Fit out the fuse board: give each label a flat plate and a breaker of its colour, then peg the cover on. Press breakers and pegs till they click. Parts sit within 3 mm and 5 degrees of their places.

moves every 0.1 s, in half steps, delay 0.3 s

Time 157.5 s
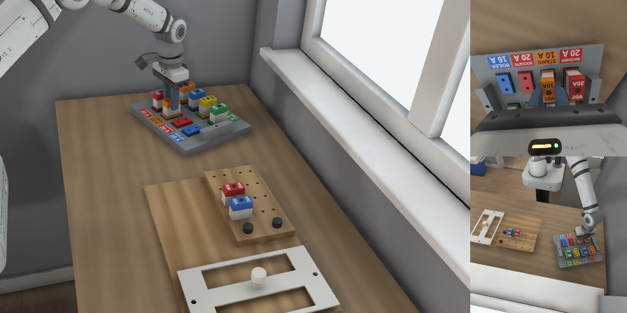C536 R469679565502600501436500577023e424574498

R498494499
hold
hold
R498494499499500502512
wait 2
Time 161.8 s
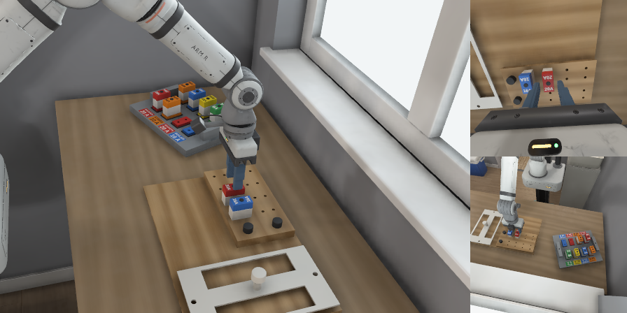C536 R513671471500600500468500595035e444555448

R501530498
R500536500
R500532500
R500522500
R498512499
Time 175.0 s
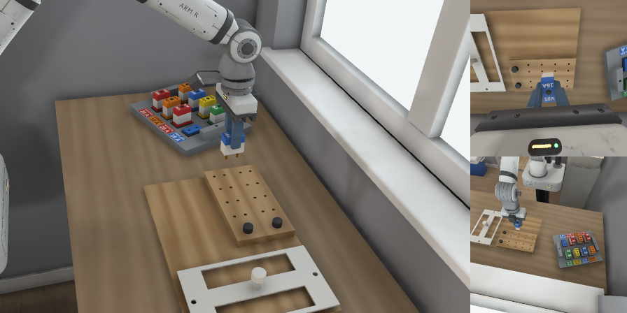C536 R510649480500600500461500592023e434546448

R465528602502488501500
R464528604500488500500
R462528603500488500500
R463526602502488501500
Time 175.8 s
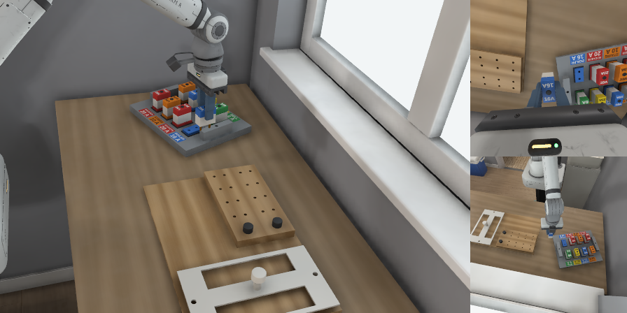C536 R493660524500600500444500583023e431554471

R479534554502492501500
R489534528
R497530510
R500518500
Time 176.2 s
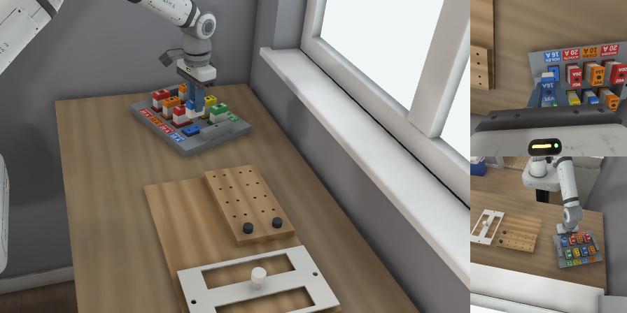C536 R486667543500600500437500578023e430563483

R501506498
R500500500
hold
hold
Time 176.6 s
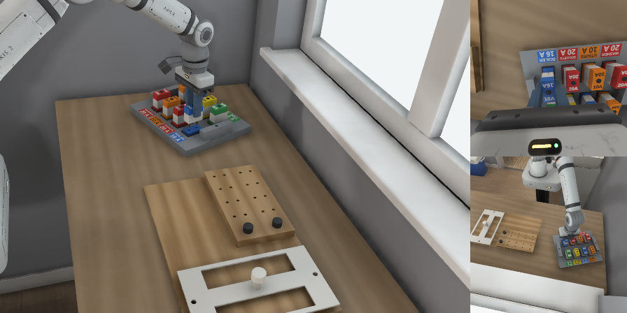C536 R486672545500600500437500577023e431567486

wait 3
R498504499501500498500
R498508499
R498512499501500498500
R498516499
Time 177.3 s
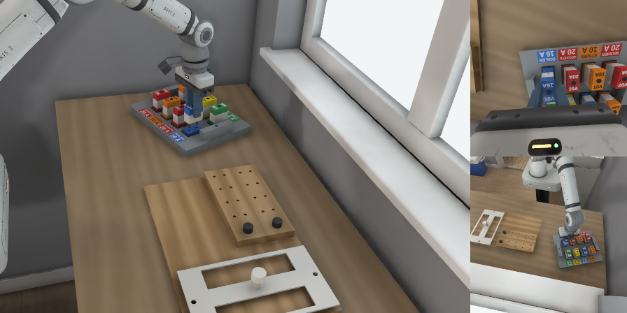C536 R486672545500600500437500577023e431567486

R500520500
R500524500
R500532500
R500534500
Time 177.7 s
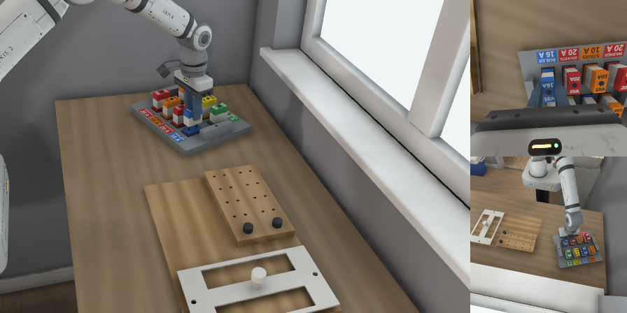C536 R485675545501600500437500577023e431567487

R500532500
R498540499
hold
R498536499
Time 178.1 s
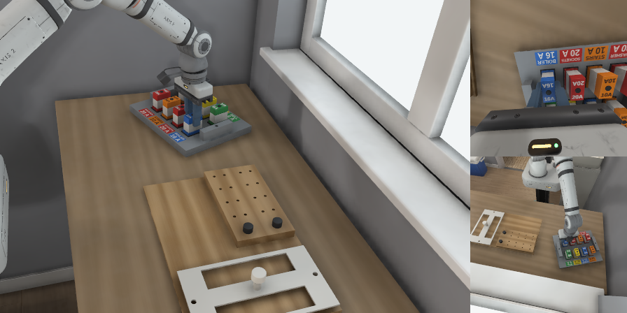C536 R486679545501600500437500577023e432570488

R498524499
R498510499
R498502499
R498496499
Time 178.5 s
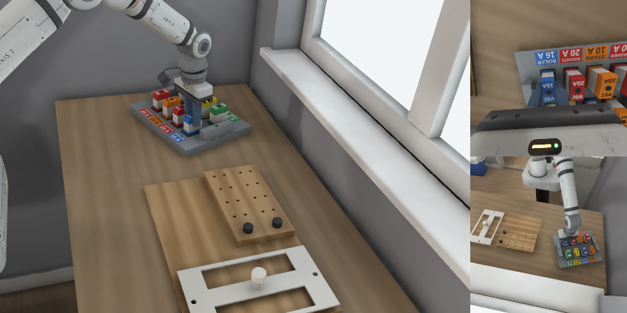C536 R486680545501600501437500577023e432570488

R498494499
hold
hold
R498494499500500500512
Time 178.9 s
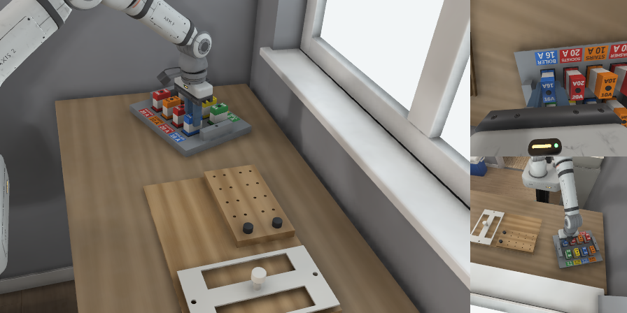C536 R486680545501600501437500577023e432570487

hold
hold
hold
hold
hold
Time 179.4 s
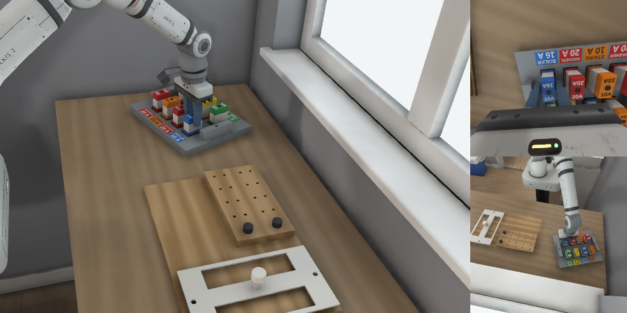C536 R485679545501600501437500577033e432569487

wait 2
R500486500
R501468498
R501440498
R500420494500500500505
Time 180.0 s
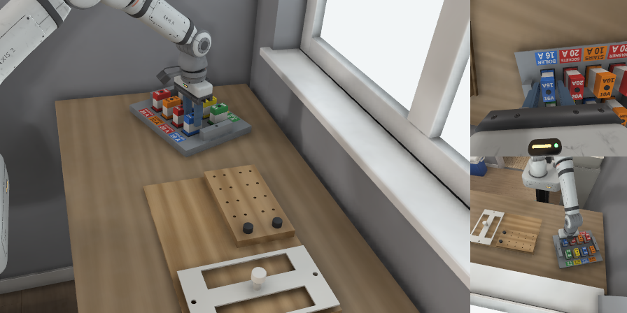C536 R485679545501600501437500577035e432569487

R504402480
R509400463
R518412441500496500500
R522430421499492502500
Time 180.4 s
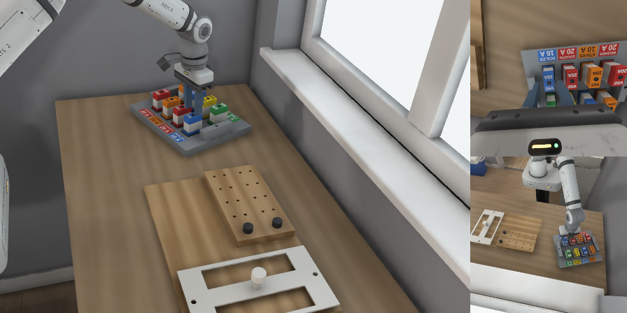C536 R485667545501600501437500577035e429563484

R527458406498490501500
R530482396498488499500
R531502392500488500500
R529512392500490500500
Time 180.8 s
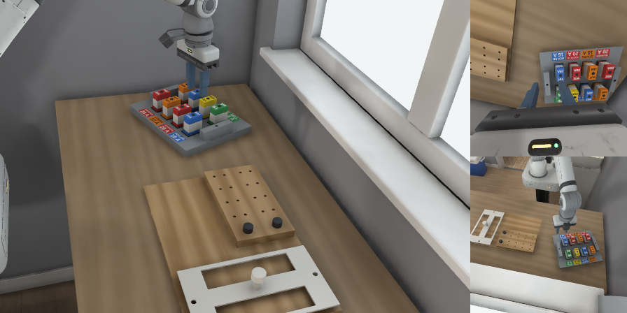C536 R489649533501600501434500575040e426552474

R531518392498490499500
R531518392498490499500
R531518392498490501500
R531518392499490502500
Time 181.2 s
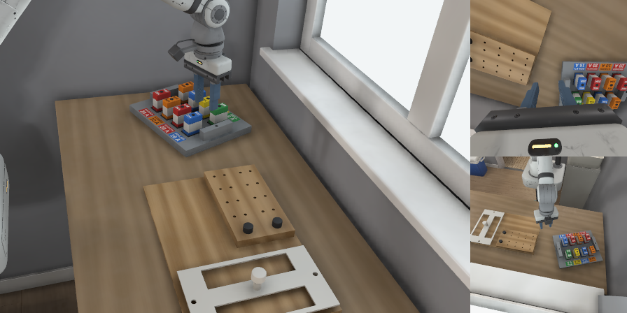C536 R495647510501600501428500570040e427546462

R531520392500492500500
R529518392498492499500
R529518392498490499500
R531518392498490499500
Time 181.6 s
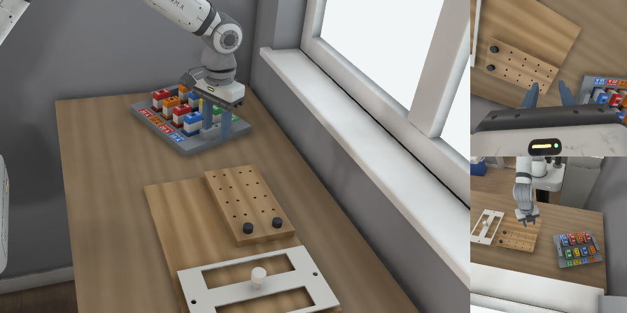C536 R502652487500600501423500564040e430545452

R531520392498490499500
R531518392500490500500
R531518392500490500500
R531518392498490499500
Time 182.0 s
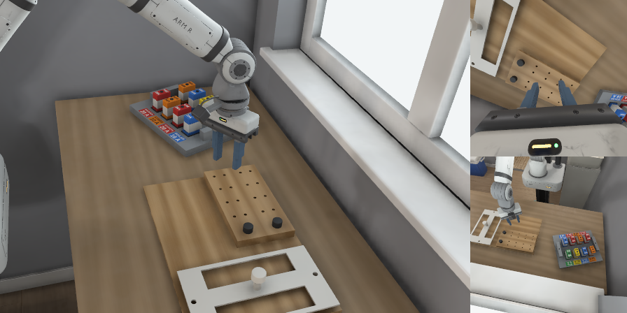C536 R509656464500600501419500559040e434545442

R528520394498490499500
R530518394498492499500
R531518392498492499500
R529520398500490500500
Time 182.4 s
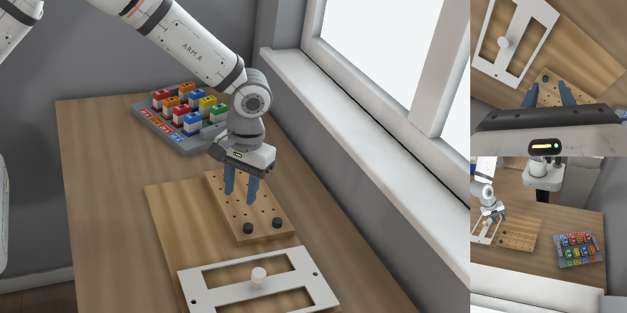C536 R516660441500600501415500552040e440548432

R523524419500492500500
R516530442498496499500
R507532471498498499500
R503530490
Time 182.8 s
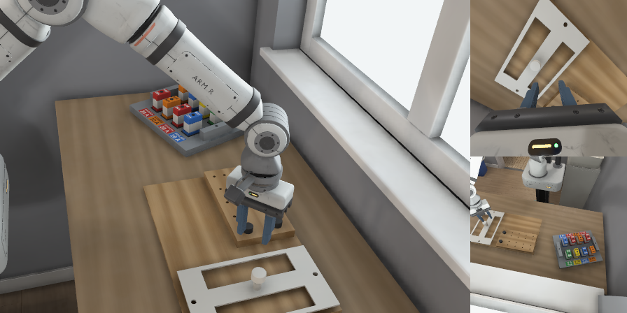C536 R522664418500600501411500546040e445553421

R501518498
R500508500
hold
hold
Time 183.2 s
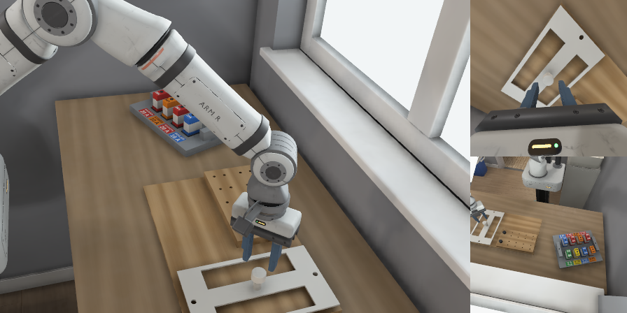C536 R524671410500600500410500544040e449557417

hold
R500506500
R500516500
R500528500
R500532500
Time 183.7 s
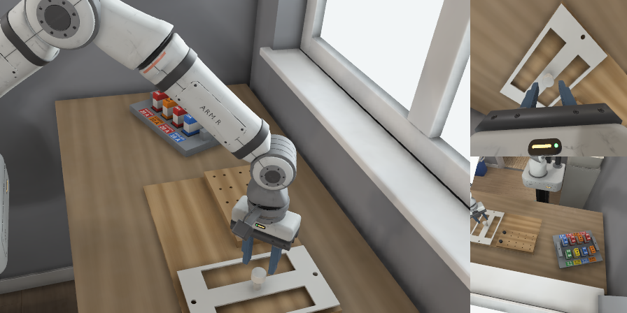C536 R524672410500600500410500544040e450558417

R500528500
R500520500
R500510500
hold
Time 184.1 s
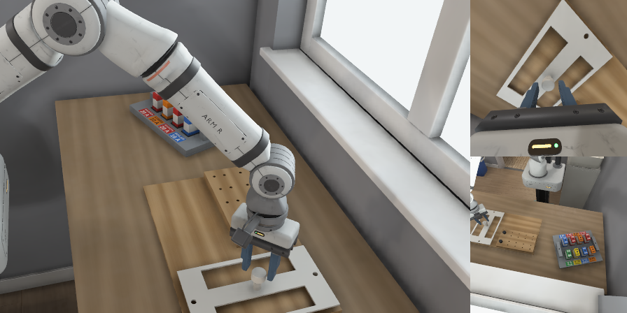C536 R524677410500600500410500544040e452560417

R500500500
R500500500500500500460
hold
hold
hold
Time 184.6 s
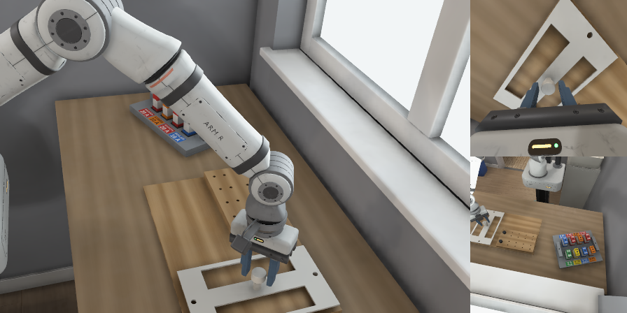C536 R525680410500600500410500544040e453562417

hold
hold
hold
hold
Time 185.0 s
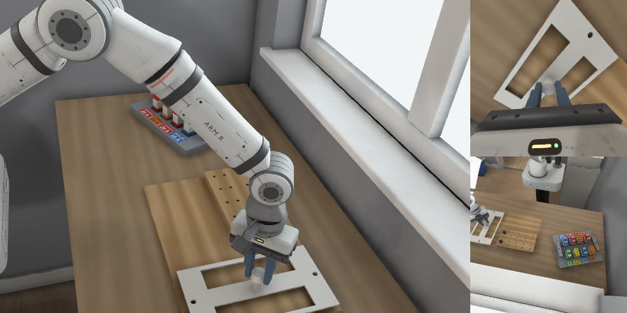C536 R525680410500600500410500544027e453562417

R499486502
R496472505
R492452519500504500500
R484440537500508500500
R474450565500514500500
R464470589500522500500
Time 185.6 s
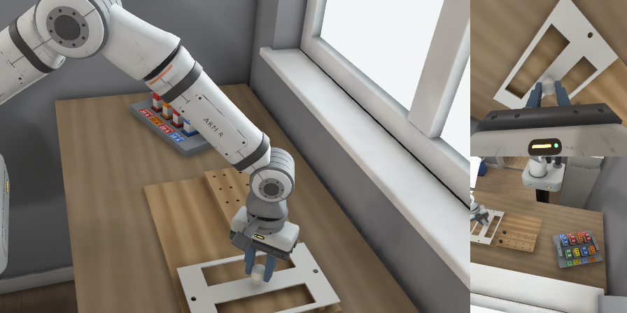C536 R524677411500600500410500544026e452560417

R461484601500524500500
R458488602500524500500
R458490602502524501500
R458490602502524501500
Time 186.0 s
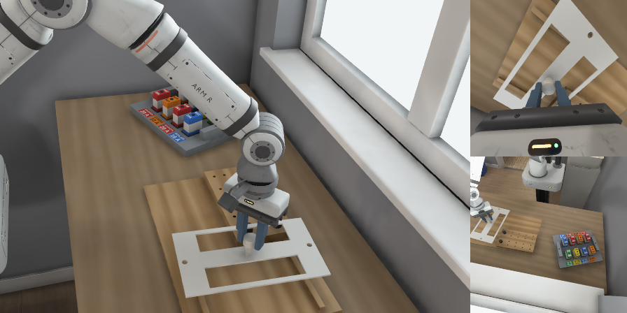C536 R519668423500600500416500554026e445552424

R458492602502524501500
R460490605500524500500
R462490603500524500500
R464490604502522501500
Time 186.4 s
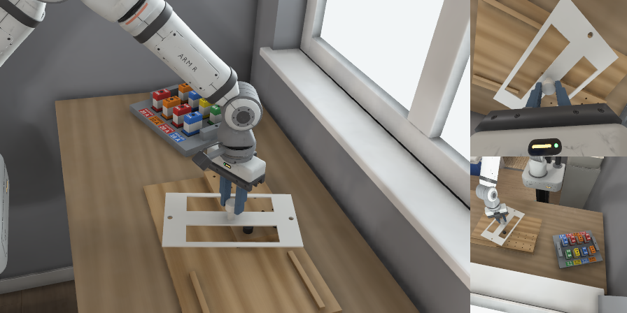C536 R510666445500600500427500568026e439547435

R466490605502522501500
R468490605502524501500
R469492608500524500500
R472492606500524500500
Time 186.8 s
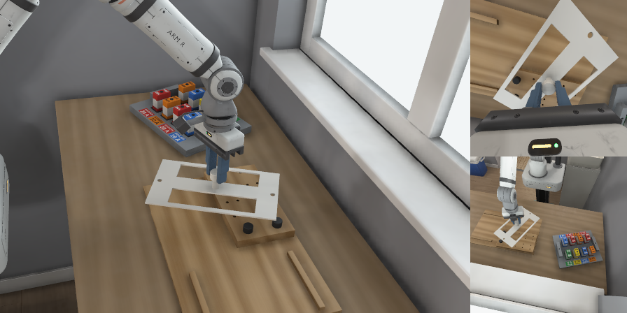C536 R502664468500600500440501580026e434545445

R474490607502524501500
R476490608502522501500
R477490608502522501500
R479492609500522500500
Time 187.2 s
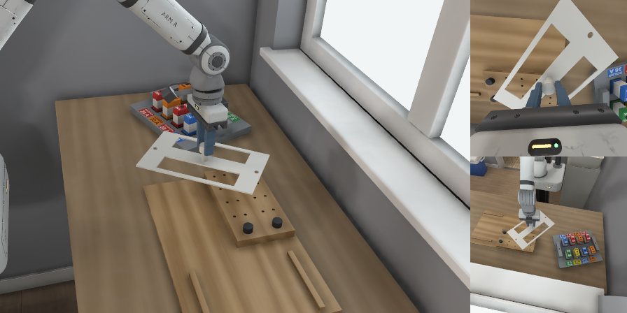C536 R495662491500600499456501590026e430546456

R481490609500522500500
R484490608502522501500
R484490608502524499500
R484492608501524498500
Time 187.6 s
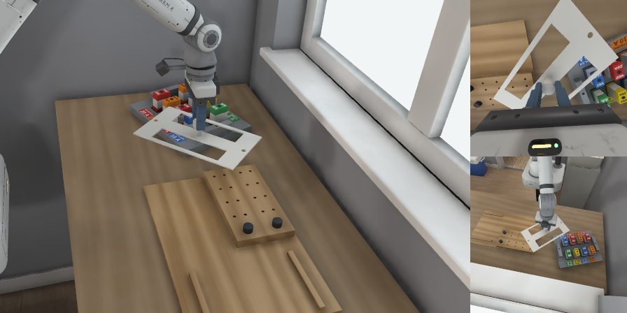C536 R490660514500600499472501596026e429550467

R483492610500522500500
R486492609502522501500
R485490604502522501500
R485492598502520501500
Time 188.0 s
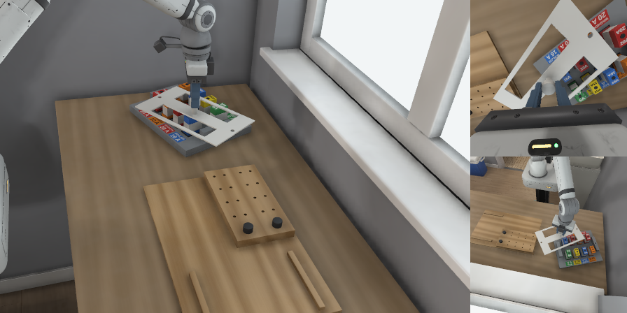C536 R486659538500600499489501599026e428557479

R489504578501516498500
R492518552501510498500
R496524526502506501500
R498524508
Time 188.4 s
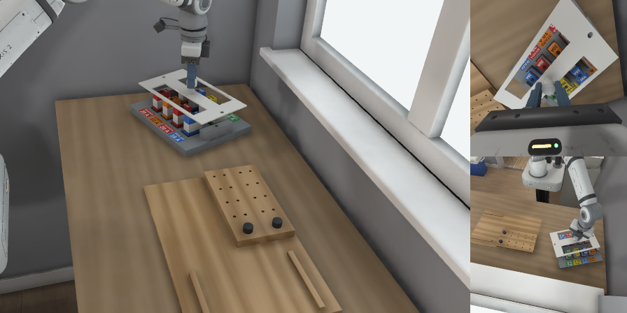C536 R483657560500600500505500600026e428570491

R500516500500500500500
R501508498
hold
hold
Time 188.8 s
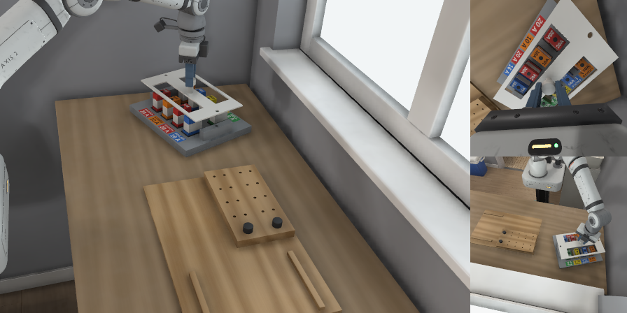C536 R482662568500600500511500599026e428577496

hold
hold
R498504501
R498512501
R498520501500498500500
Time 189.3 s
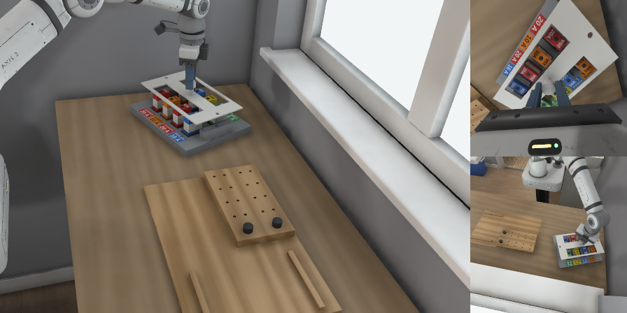C536 R482663567500600500510500599026e428577496

R498524499
R498528499
R500528500
R500520500
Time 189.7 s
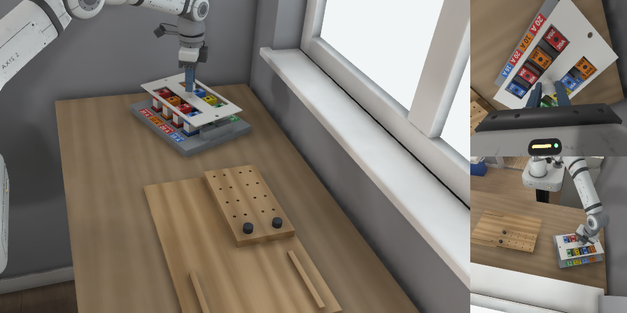C536 R482666568500600500510500600026e429578497

R501510498
R499504498
hold
R500500500
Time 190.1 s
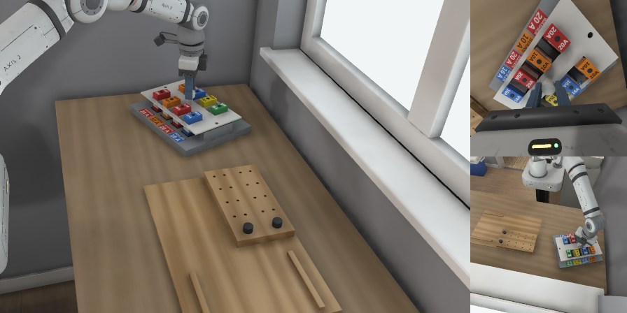C536 R482671568500600500509500600026e429581498

hold
hold
R500500500500500500513
hold
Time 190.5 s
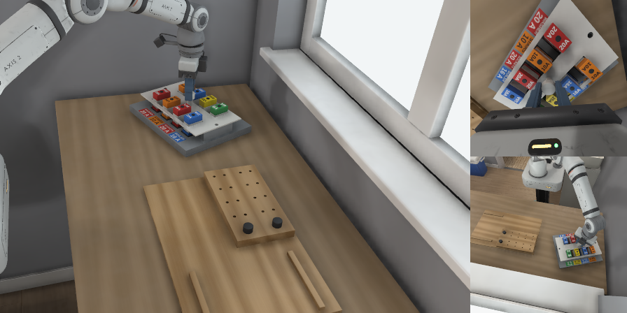C536 R482672568500600499509501600026e429581498

hold
hold
hold
R500500500
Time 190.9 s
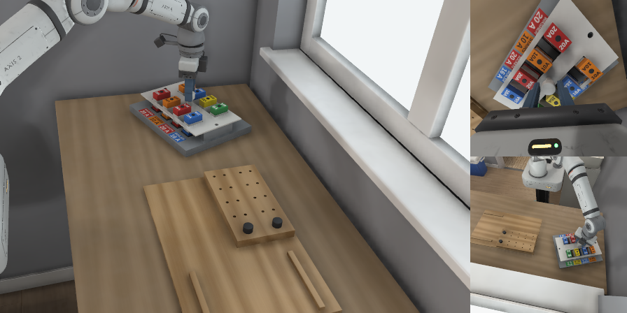C536 R482672568500600499509501600039e430581498

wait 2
R500488500
R500472500
R501446496
R504426489
R513416471
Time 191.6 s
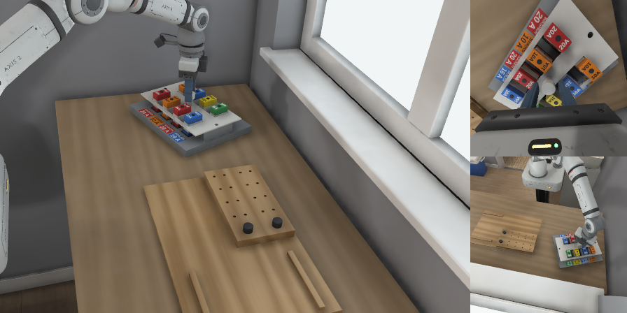C536 R482671568500600499509501600039e429581498

R524420449501500498494
R535446425501498498500
R542474410501496498500
R546502405499494498500
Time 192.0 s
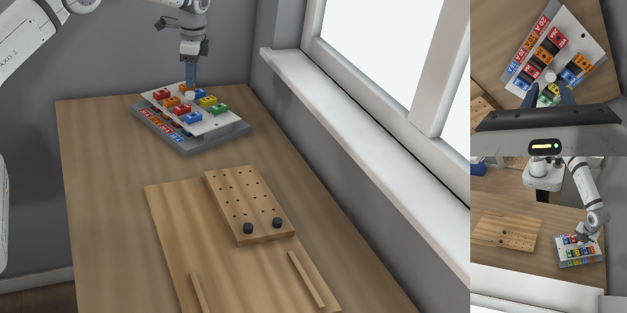C536 R483657565500600499509501600039e428574494

R546514403
R546520403499496498500
R546520403501496498500
R546520403499496498500
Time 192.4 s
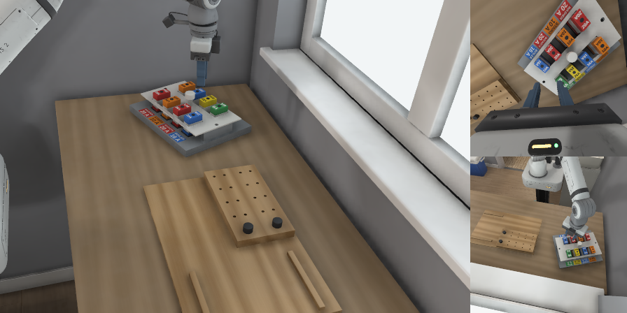C536 R492650547502600500507500600033e430562483

R546520403499496498500
R546520403499496498500
R546520403499496498500
R546520403
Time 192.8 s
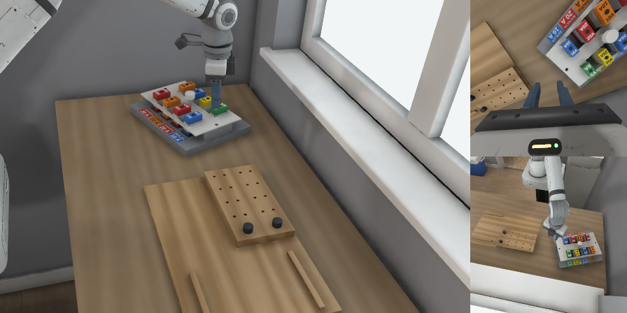C536 R502655526503600500504500600033e434558473

R544520405501496498500
R546520405501496498500
R546520403499496498500
R546520403499496498500
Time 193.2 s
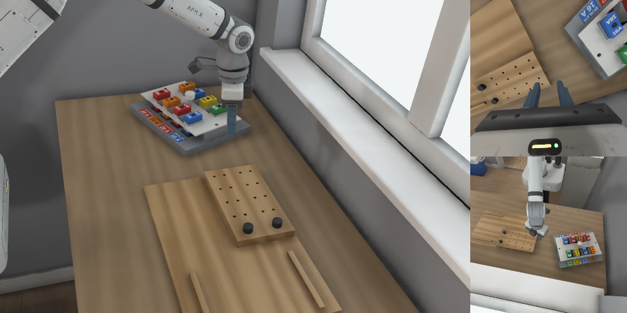C536 R512659505504600500501500600033e439557463

R544520403499496496500
R544520403
R546520405499496498500
R545520407499496498500
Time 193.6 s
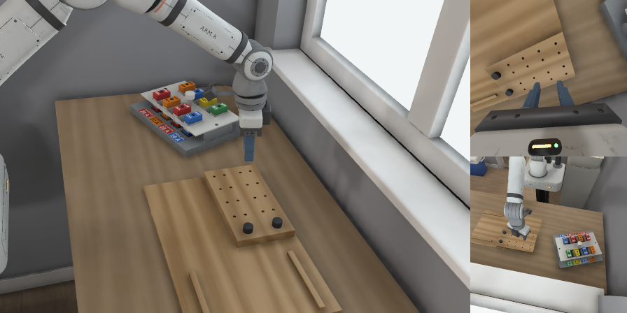C536 R522664485506600500498500600033e444558454

R542520410499496498500
R532526428
R523532451501498498500
R511534476
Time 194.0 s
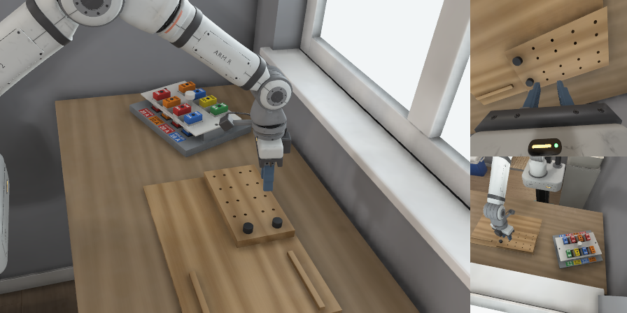C536 R532668464508600500495500600033e450561444

R502528492
R500516500
R499508502
hold
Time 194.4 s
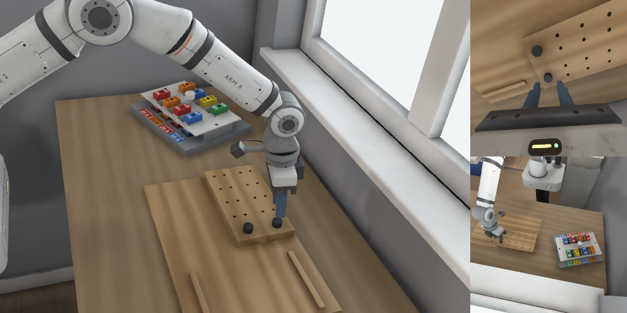C536 R537675453509600501493500600033e455566439

hold
R500498500
hold
hold
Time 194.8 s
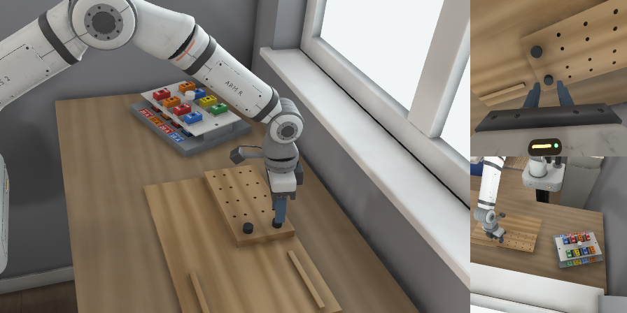C536 R537677453509600501493500600033e456567439

hold
R500506500
R500514500
R500522500
R500528500
R500526500
R500518500
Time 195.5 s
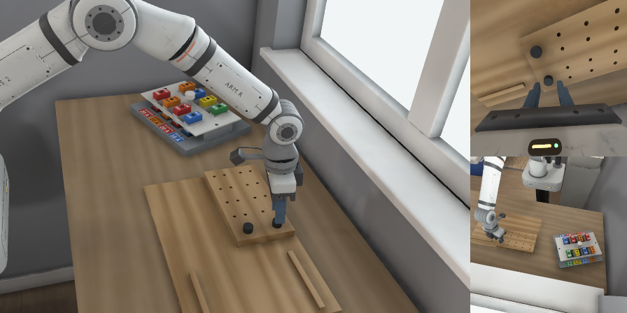C536 R537679453509600501493500600033e456568439

R500508500
hold
hold
R498498499500500500466
